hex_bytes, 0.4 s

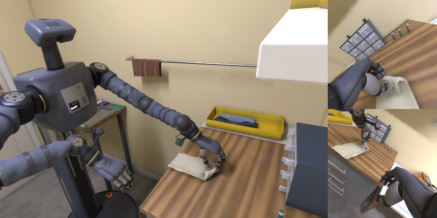R -196 553 538, 18 98 10, 92 -13 -36, 34, tips 15 23 124, 21 71 125, 4 71 125, -12 72 121, -28 74 109. L 160 589 631, 14 99 -7, -90 16 40, 21, tips 15 -29 124, 21 -65 125, 4 -65 125, -13 -66 121, -28 -68 109. Base. Camera 768, -4 44 90, 100 8 0

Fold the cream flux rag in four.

800800800800800800A5C8008008008008008008008008008008008008008008007F57DE76F81F81F835B477FD82E8028007D68038007DA7FC8007CD8008037D1800800800800
